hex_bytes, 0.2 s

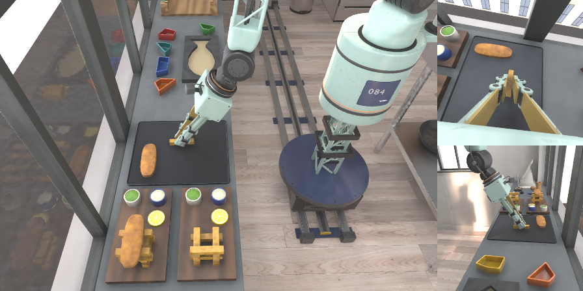R -116 755 671, -51 86 -3, -6 0 100, 15. Camera 793, 0 76 64, 100 -1 0

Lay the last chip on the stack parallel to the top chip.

8807636DF800800800EBA
